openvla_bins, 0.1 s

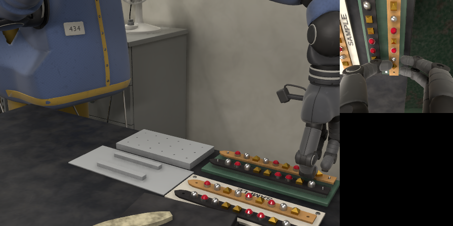R 281 112 813, 0 94 33, 59 -27 76, 17, tips 0 -21 158, 15 19 160, -15 18 160. Base. Camera 396, 0 -95 -32

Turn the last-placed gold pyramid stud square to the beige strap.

130 128 127 128 128 128 28 128 128 128 128 128 128 128 128 128 128 128 128
